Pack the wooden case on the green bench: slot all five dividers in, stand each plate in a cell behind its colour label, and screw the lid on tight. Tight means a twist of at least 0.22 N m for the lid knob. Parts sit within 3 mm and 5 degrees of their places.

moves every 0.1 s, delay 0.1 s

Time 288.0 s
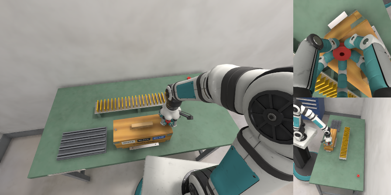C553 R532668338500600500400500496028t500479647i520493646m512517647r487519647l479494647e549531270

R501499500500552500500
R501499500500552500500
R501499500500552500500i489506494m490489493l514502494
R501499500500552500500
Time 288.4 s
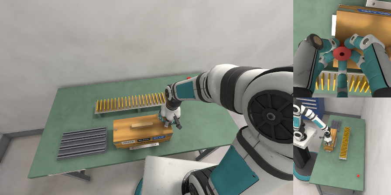C553 R532668338500600500427500569028t500479647i520493646m513517647r487519647l480494647e549531270

R501499500500552501500
R501499499500552501500
R501499499500553500500
R501499499500553500500
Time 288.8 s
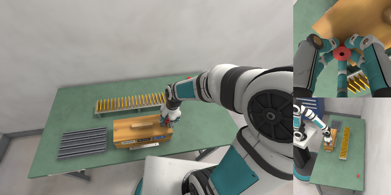C553 R532668338500600500498500600028t500478647i520493646m512517647r487519647l480493647e549531270

R501499499500552500500
R502499499500552500500
R501500499500552500500i490507494m490490493l514501493
R501500499500552500500
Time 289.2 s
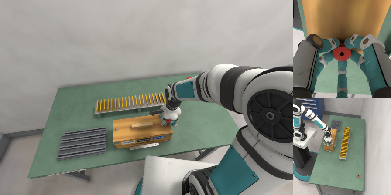C553 R532668338500600500562500578028t500478647i520493646m512517647r487519647l480493647e549532270

R501499499501552500500
R501499499501553500500
R501499499500553500500
R501499499500552500500
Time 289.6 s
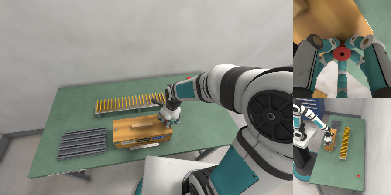C553 R532668338500600500600500501028t500478647i520494646m512518647r487519647l480493647e549531270

R501499499500552500500
R501499499500552500500
R501499499500546500500
R501499499501537500500
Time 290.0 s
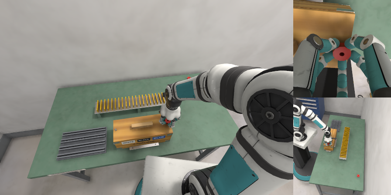C553 R532668338500600500571500429028t500478647i520494646m512518647r487519647l480493647e549532270

R501499499501522500500
R500499499500508500500t500508496i491505495m492491494r506490494l512502494
Rt500506497i493504496m493492495r505492495l510501495
Rt500507497l511502495
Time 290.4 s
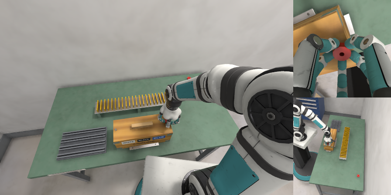C553 R532668338500600500541500409028t500478647i520494646m512518647r487519647l480493647e549532270

Rt500506497r505492496l510502495
R501499499500501500500t500503499i497502499m497497499r502497499l504501499
Rt500499500i500500501m500501500r500500501l500500501
R501499499500489500500i501500500r500501500l500499500
R501500499500474500500m500501499r500500499l500499499
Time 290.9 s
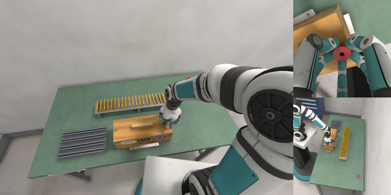C553 R532668338500600500540500408030t500478647i521493647m512518648r486520647l478493647e549532270

R500500499500461500500t500499499i501500499m501500499r499501499l499500499
R501500499500452500500t500498500i502499500m502501500r498502500l497500500
R501499499500448500500t500496500i504498500m504502500r498503500l496500500
R501499499500448500500t500497500i504498500m503502500r499502500
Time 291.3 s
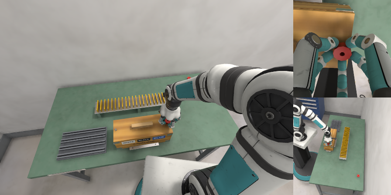C553 R532668338500600500576500435033t500476647i522493646m513521647r486520646l478492647e549532270

R501499499500448501500m501502500
R501499499500448501500i501500500m501501500
R501499500500448500500
R501500500500448500500
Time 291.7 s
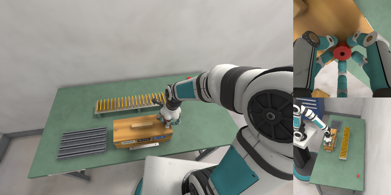C553 R532668338500600500600500508038t500473647i526492646m515522647r484522646l474491647e549531270

R501500499500448500500m500500499
R501499499500448500500
R501499499500447500500
R501499500500447500500
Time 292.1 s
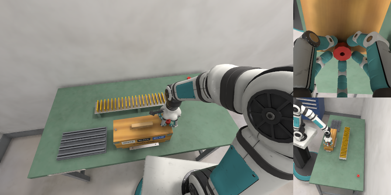C553 R532668338500600500557500582039t500473647i526492646m516522647r484522646l474491647e549532270

R501499500500448500500
R501499499500448500500
R501500499500448500500
R501500499500448500500
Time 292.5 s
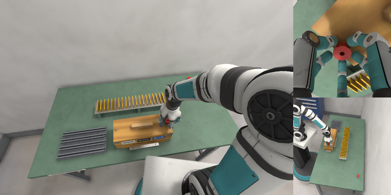C553 R532668338500600500490500600039t500473647i526492646m516522646r484522646l474491647e549532270

R501499499500448500500
R501499499500448500500
R501499500500448500500
R500499500500448500500
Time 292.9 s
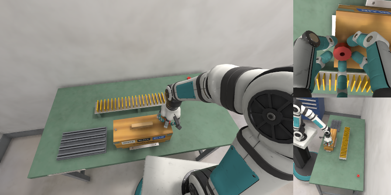C553 R532668338500600500417500555039t500473647i526492646m516522646r484522646l474491647e549532270

R500499499500448500500
R501500499500448500500
R501500499500448500500
R501499499500448500500
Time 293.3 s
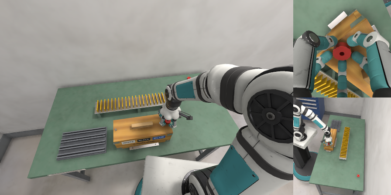C553 R532668338500600500401500489039t500473647i526492646m516522646r484522646l474491647e549532270

R501499499500447500500
R501499499500448500500
R501499500500448500500
R501499500500452500500t500504500i497501500m499498500r501497500l504502500
